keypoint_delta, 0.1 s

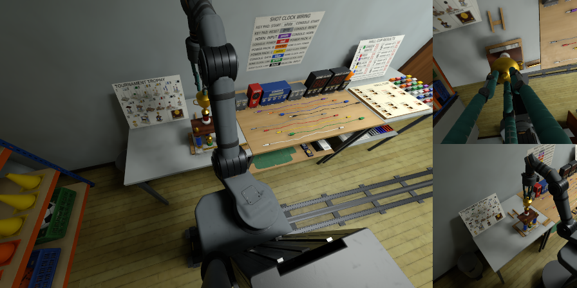R -59 413 583, 0 100 0, 71 0 70, 31. Base. Head -17 56. Camera 1564, 0 83 56, 100 0 0

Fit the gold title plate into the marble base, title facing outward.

R502476498475501470529499530 B500500500
